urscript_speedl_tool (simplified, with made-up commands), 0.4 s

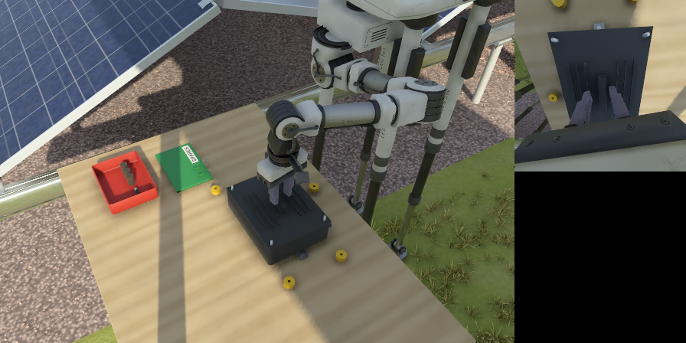R 54 806 737, 0 100 0, -77 0 -63, 32. Base. Camera 914, 0 70 71, 100 0 0

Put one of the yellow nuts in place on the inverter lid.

speedl(in_tool([0.175, -0.030, -0.021, 0.00, 0.01, -1.87]), a=5)
rq_move(180)
set_base([0.000, 0.000, 0.000])
